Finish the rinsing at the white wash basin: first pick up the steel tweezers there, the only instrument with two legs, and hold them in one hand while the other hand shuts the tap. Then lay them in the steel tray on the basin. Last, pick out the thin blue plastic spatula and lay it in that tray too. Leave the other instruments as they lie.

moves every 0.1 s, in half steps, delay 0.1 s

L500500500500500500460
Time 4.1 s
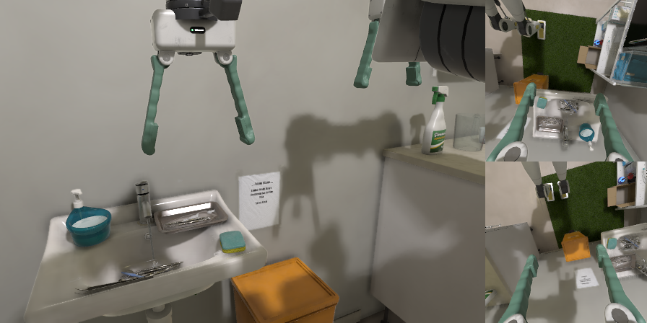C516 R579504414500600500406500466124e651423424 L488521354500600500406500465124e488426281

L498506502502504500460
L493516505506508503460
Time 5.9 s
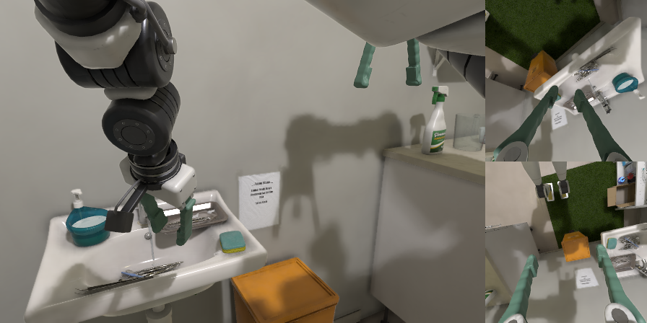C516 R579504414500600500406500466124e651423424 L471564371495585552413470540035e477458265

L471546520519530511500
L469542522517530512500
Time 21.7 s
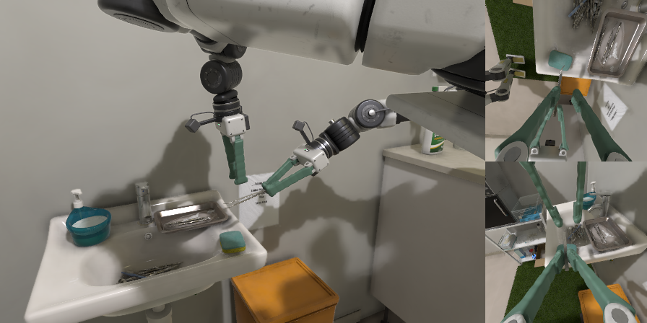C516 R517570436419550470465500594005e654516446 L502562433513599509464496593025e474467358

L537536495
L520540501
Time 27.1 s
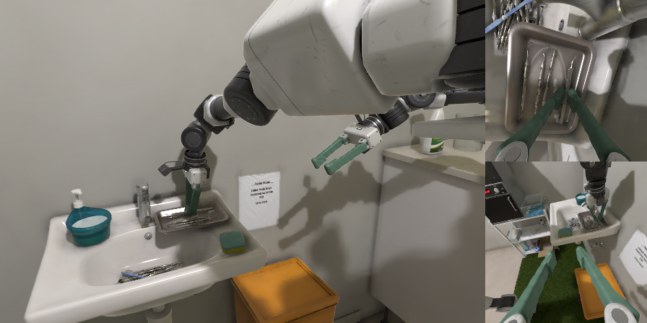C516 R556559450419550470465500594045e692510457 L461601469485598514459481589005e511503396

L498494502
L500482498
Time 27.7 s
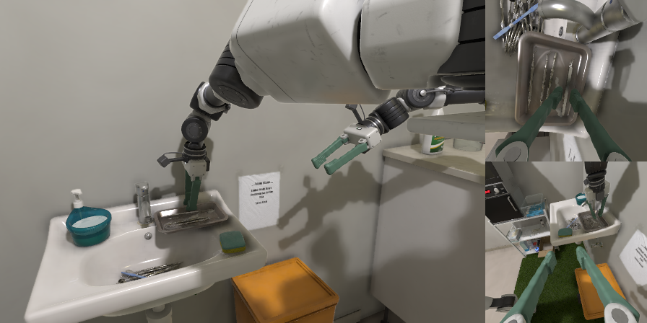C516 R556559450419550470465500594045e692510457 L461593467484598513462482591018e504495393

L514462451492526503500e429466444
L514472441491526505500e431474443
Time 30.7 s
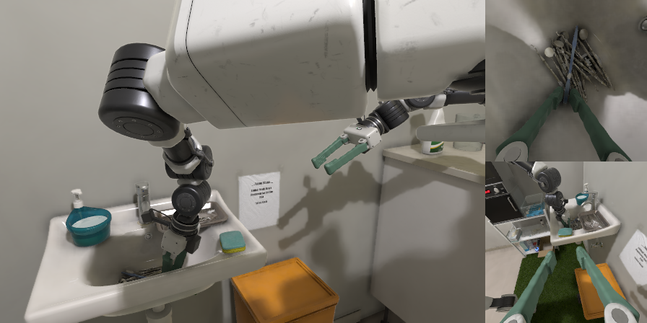C516 R556559450419550470465500594045e692510457 L454624416470595507535504594014e471502354

L500502500500500500493
hold
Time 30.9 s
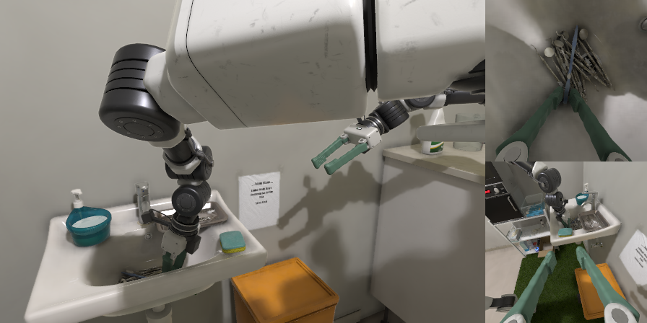C516 R556559450419550470465500594045e692510457 L454624416470595507535504594014e471502354

hold
hold
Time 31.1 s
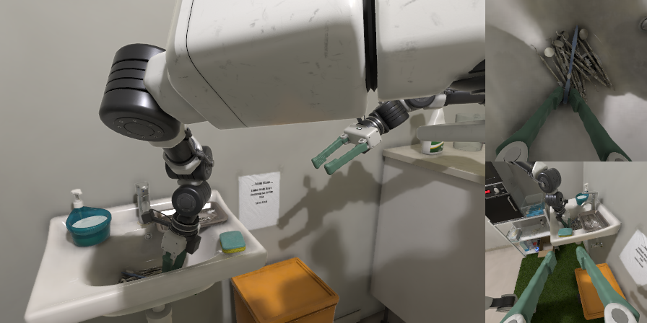C516 R556559450419550470465500594045e692510457 L454624416470595507535504594012e471502354

hold
hold
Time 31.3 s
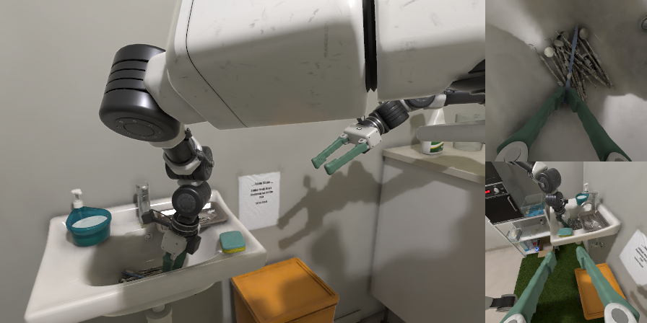C516 R556559450419550470465500594045e692510457 L454624416470595507535504594007e471502354

hold
hold
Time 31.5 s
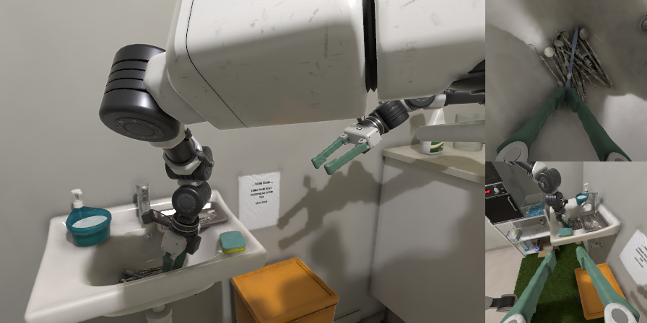C516 R556559450419550470465500594045e692510457 L454624416470595507535504594007e471502354

L500484500
L500468500
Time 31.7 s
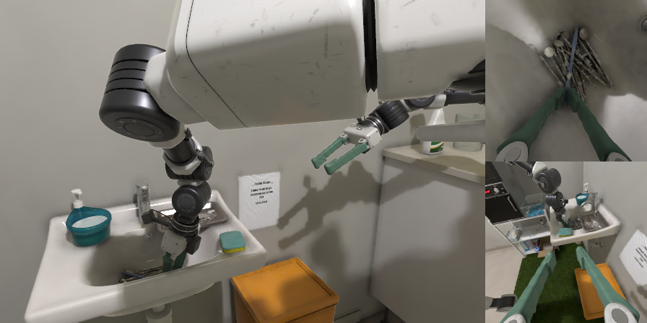C516 R556559450419550470465500594045e692510457 L454624415470595507535504594007e471502354

L504458503500498500500
L511452506502492500500
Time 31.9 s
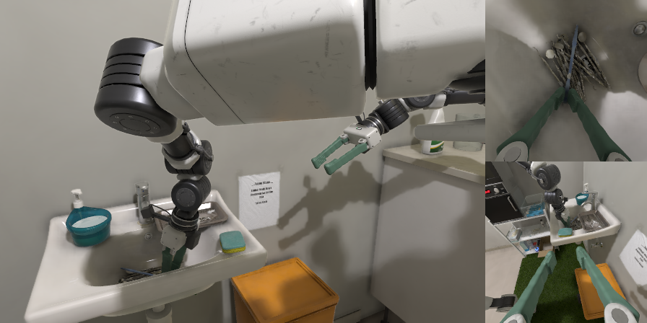C516 R556559450419550470465500594045e692510457 L454620415470595507535504594007e470500353

L525434511506484499500e494464497
L536420519508478499500
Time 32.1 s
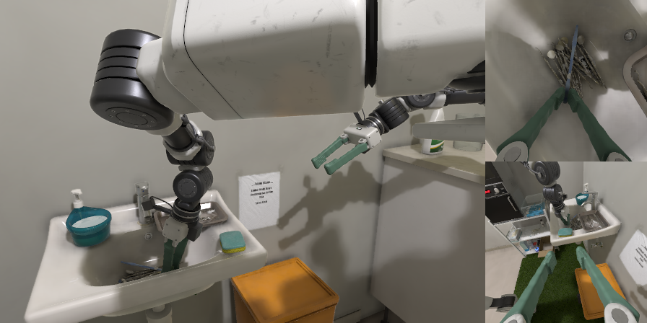C516 R556559450419550470465500594045e692510457 L456614416469595507531502595007e470498352

L553420529508474499500
L566428537510472499500
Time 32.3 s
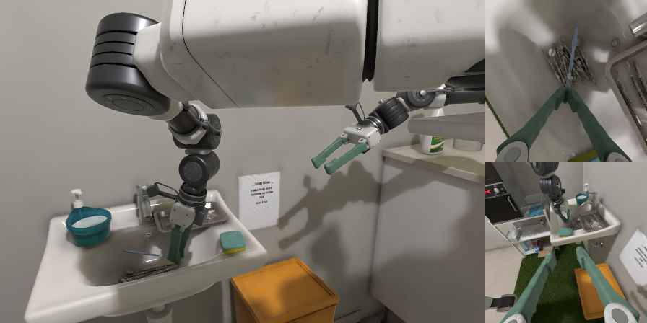C516 R556559450419550470465500594045e692510457 L460605419469595508522499597007e469493352

L577438546510470499500e525474554
L580446555508470499500e537462571
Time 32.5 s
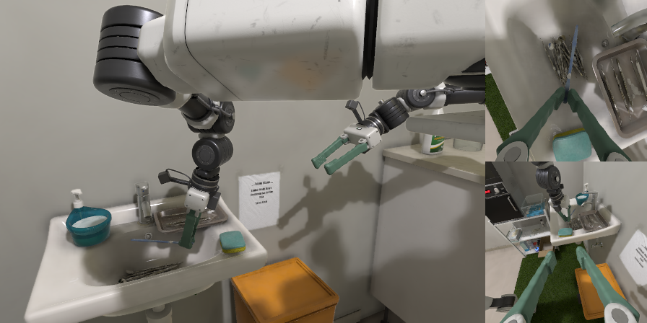C516 R556559450419550470465500594045e692510457 L468598423468594509512494599007e470491355

L576452564508470499500e548454581
L563456573510468499500e554458580
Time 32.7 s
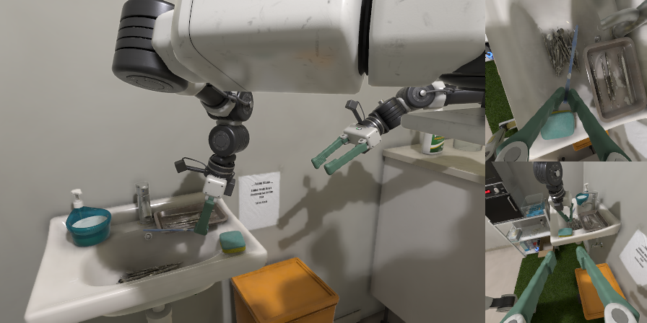C516 R556559450419550470465500594045e692510457 L476592429468594509501491600007e474487362

L539464588512466500500e555484572
L513474599512466500500
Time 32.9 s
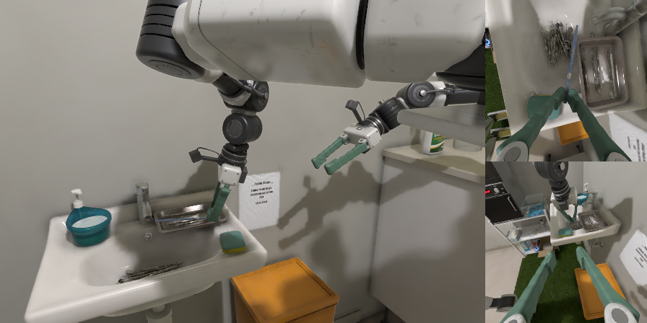C516 R556559450419550470465500594045e692510457 L483587437467594509489486598007e480482371

L491488598510470499500
L476498592510474499500
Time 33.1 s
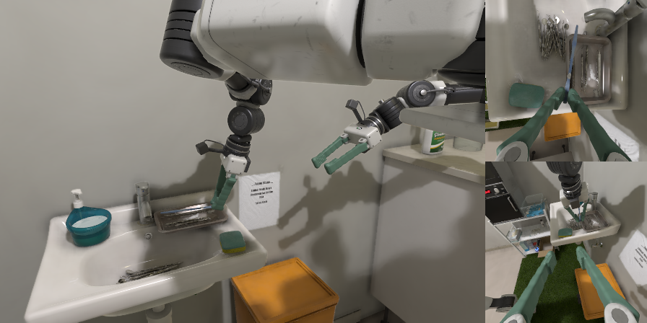C516 R556559450419550470465500594045e692510457 L483585448466594509476483595007e486482378

L471506583510478501500
L472516575510480501500
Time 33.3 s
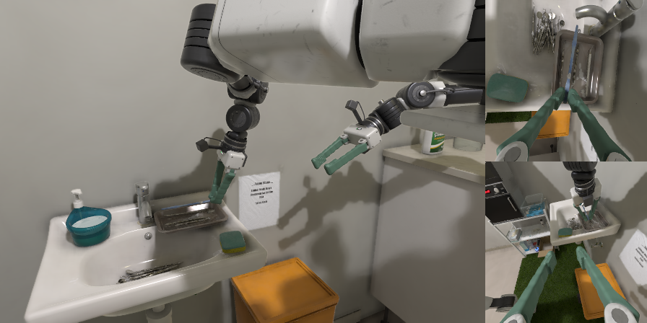C516 R556559450419550470465500594045e692510457 L481585458466594508467480592007e493484385

L476532559508488501500
L483550540
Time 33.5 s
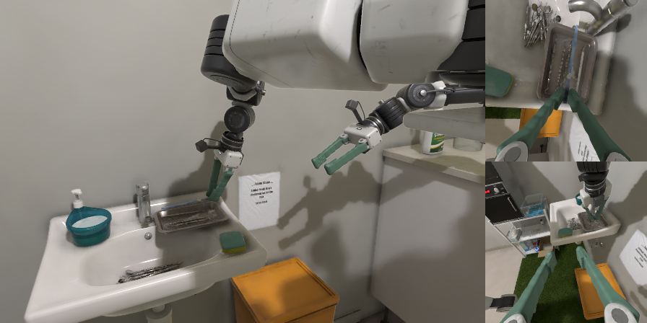C516 R556559450419550470465500594045e692510457 L478587466466593509460477589007e500488391

L487554522502500502500
L490544513
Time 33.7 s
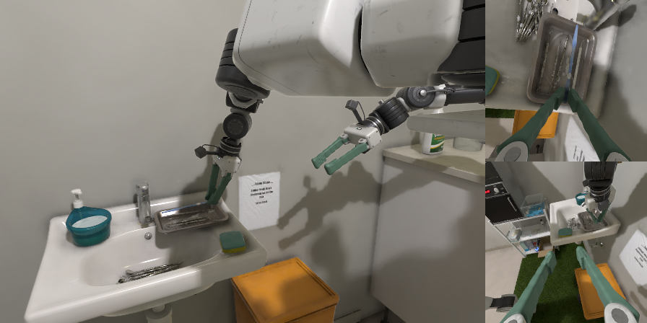C516 R556559450419550470465500594045e692510457 L477593469465593509460477588007e506492395

L495532505
L498526502
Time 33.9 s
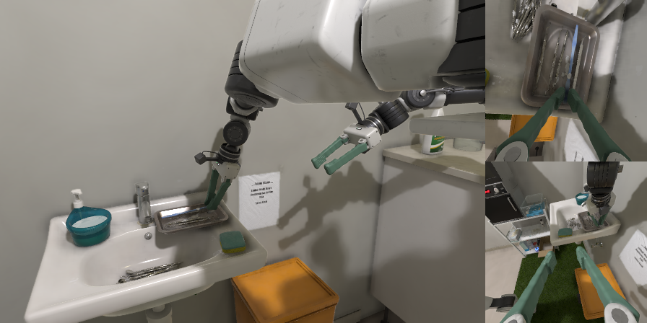C516 R556559450419550470465500594045e692510457 L476597470465593509459476588007e510496397

L498516500
L500506500
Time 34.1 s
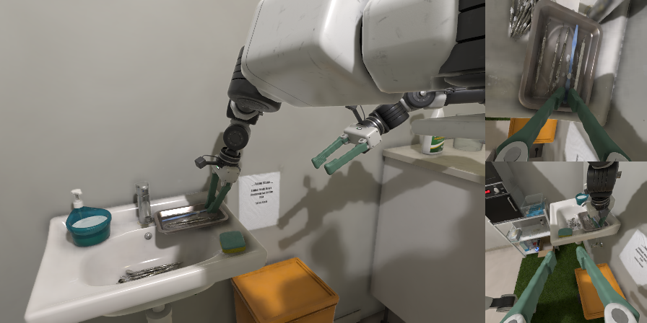C516 R556559450419550470465500594045e692510457 L476600470465593509460476588007e512499397

hold
hold
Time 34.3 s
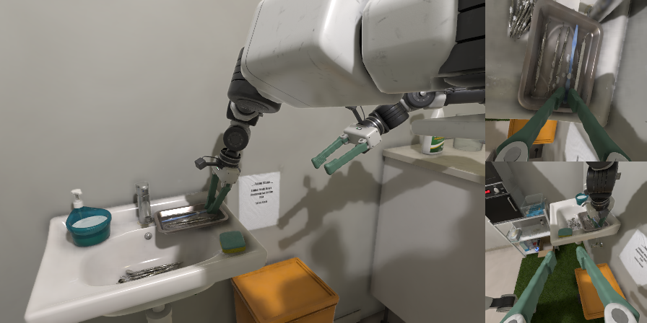C516 R556559450419550470465500594045e692510457 L476600470465593509460476588007e512499397

L498500500500500500510
L498498502
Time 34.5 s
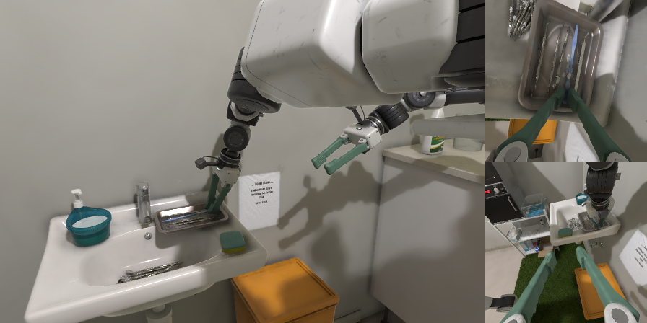C516 R556559450419550470465500594045e692510457 L476600470465593509460476588007e511499397

L499494504
L502480498
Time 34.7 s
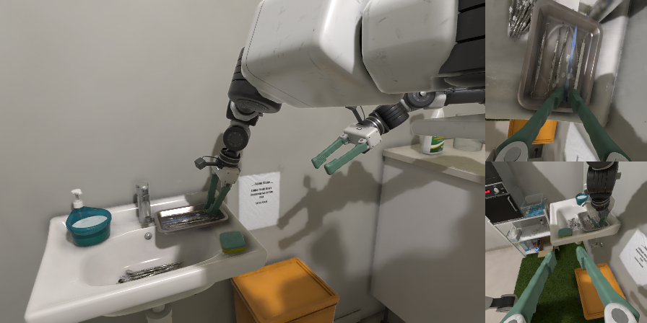C516 R556559450419550470465500594045e692510457 L476600471465593509460476588016e512499397

L501466490500500500523
L504454472
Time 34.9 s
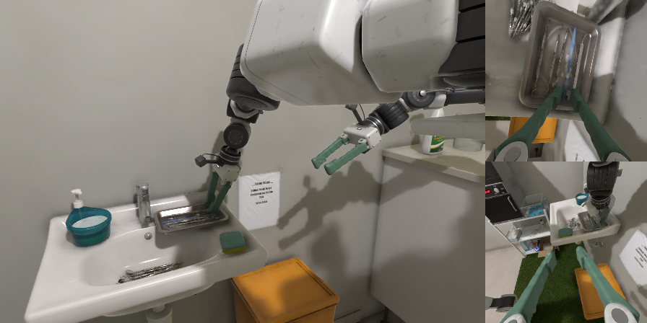C516 R556559450419550470465500594045e692510457 L476597470464593509460476588019e511498397

L508448455
L510442441
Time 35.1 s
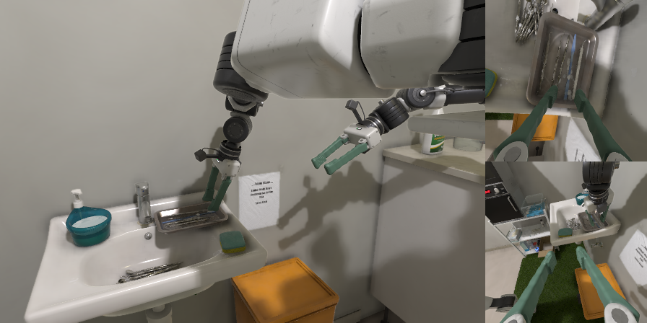C516 R556559450419550470465500594045e692510457 L477592467464593510460476588040e505494394

L513440435e434446449
L512442437e449438455
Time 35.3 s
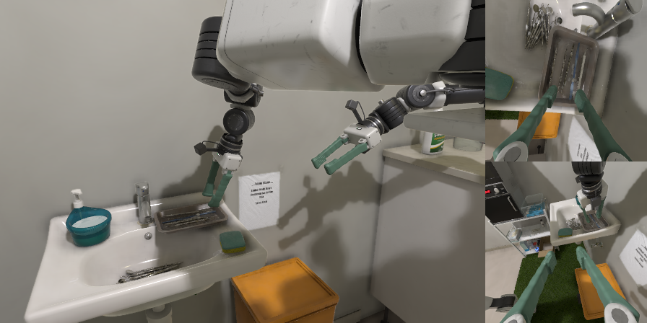C516 R556559450419550470465500594045e692510457 L478585460464593510460475588040e497488388

L511448443e465434461
L508462457e481444475
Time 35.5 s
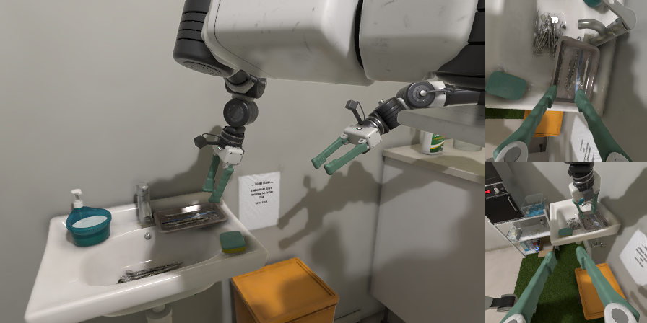C516 R556559450419550470465500594045e692510457 L479579454464593510460475588040e491482383

L506476471e490462483
L502488484
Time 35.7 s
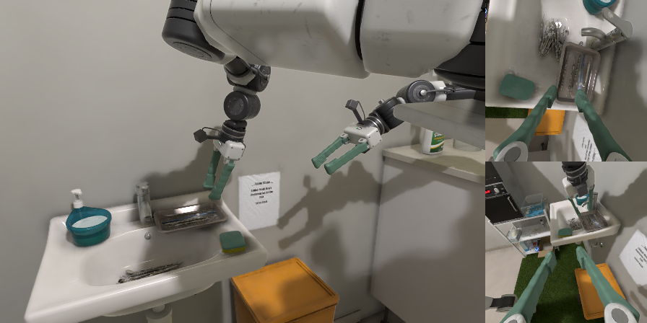C516 R556559450419550470465500594045e692510457 L480575449464593510460475588040e488475380

hold
hold
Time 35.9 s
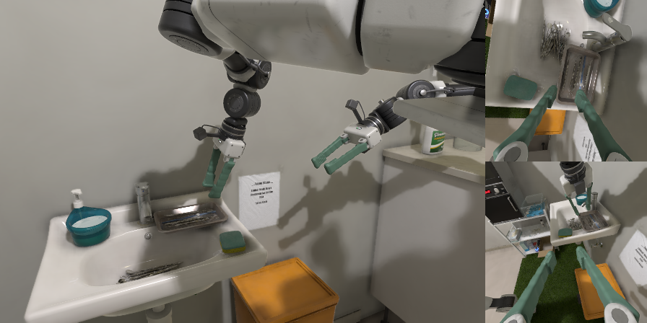C516 R556559450419550470465500594045e692510457 L480574448465593510460476588040e487473378

hold
hold
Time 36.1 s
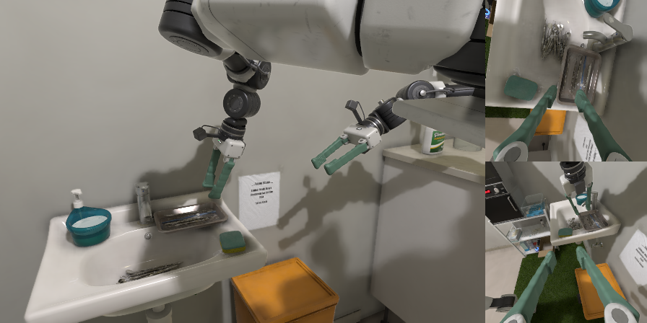C516 R556559450419550470465500594045e692510457 L480575448465593509460476588040e487473379

hold
hold
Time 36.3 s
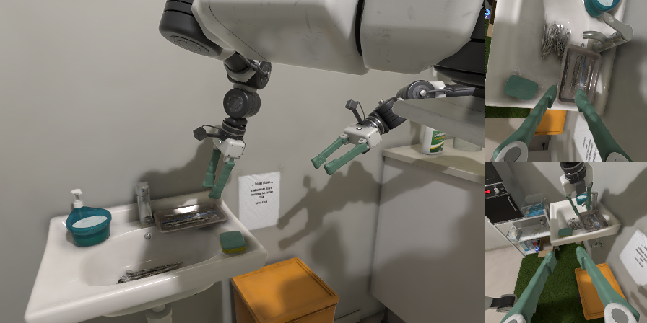C516 R556559450419550470465500594045e692510457 L480574448465593509460476588040e487473379

hold
hold
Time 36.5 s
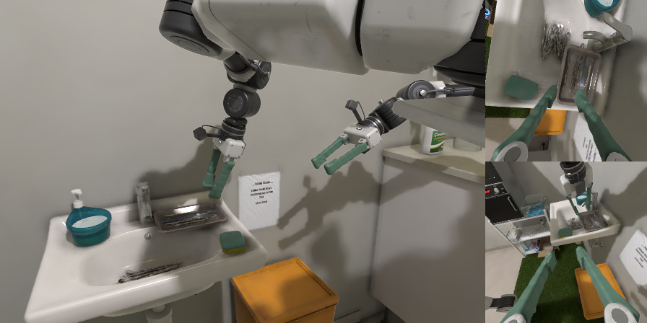C516 R556559450419550470465500594045e692510457 L480574448465593509460476588040e487473379

hold
hold
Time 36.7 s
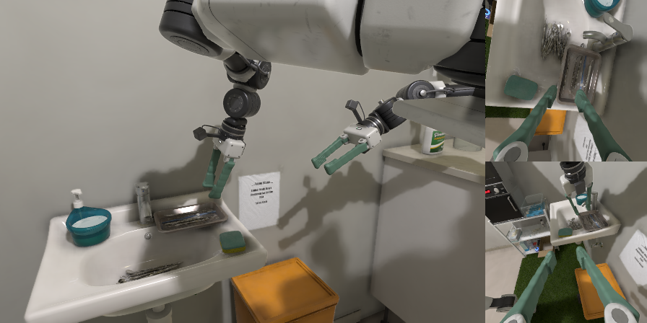C516 R556559450419550470465500594045e692510457 L480574448465593509460476588040e487473379

hold
hold
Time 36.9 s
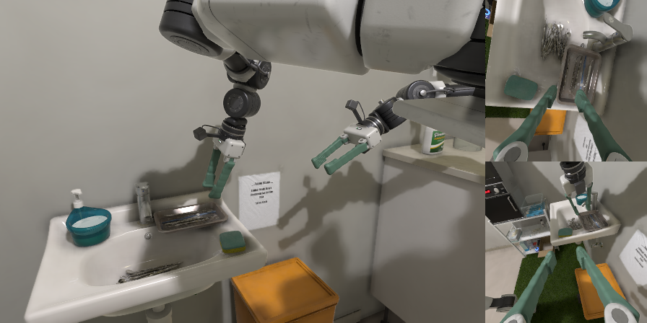C516 R556559450419550470465500594045e692510457 L480574448465593509460476588040e487473379

hold
hold
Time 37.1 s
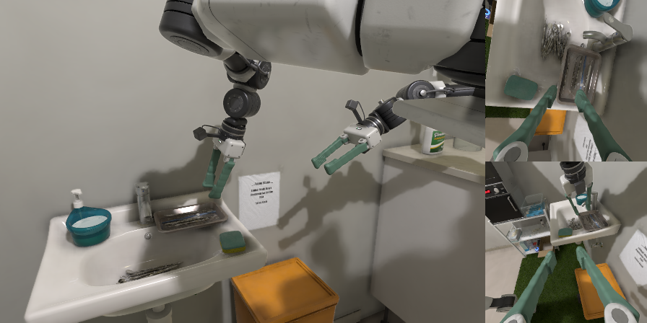C516 R556559450419550470465500594045e692510457 L480574448465593509460476588040e487473379

hold
hold
